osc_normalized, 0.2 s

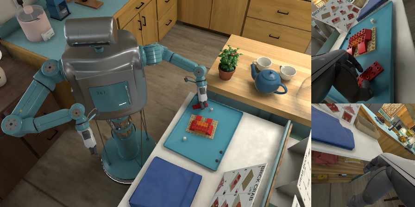R 352 -122 983, 0 0 -100, 99 16 0, 54, tips 15 0 124, 16 95 125, 6 43 74. L 99 512 829, 3 0 -100, -100 1 -3, 14, tips 17 -27 106, 17 -67 108, 6 -43 74. Base. Camera 1050 115 2130, -62 8 -78, 19 98 -6

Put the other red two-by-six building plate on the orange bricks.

[0.000, 0.000, 0.000, 0.000, 0.000, 0.000, -0.15, 0.000, 0.000, 0.000, 0.000, 0.000, 0.000, 0.000, 0.000, 0.000, 0.001, 0.000, -0.005, 0.000, 0.000, 0.000, 0.72, 0.000, 0.000, 0.000, 0.000, 0.000, 0.000, 0.000, 0.000, 0.000, 0.000, 0.000, 0.000]
